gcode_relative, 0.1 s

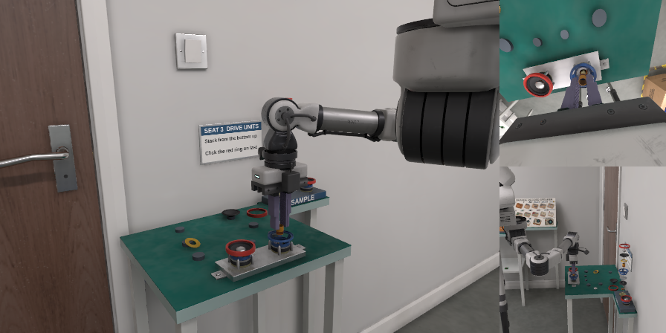R 564 -83 76, 0 0 -100, -22 -97 0, 15. Base. Camera 121 467 354, 67 -70 -22, -73 -69 -2

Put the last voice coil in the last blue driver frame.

G91 G1 X-0.3 Y0.1 Z-4.8 A0.0 B0.0 C0.0 S12.3
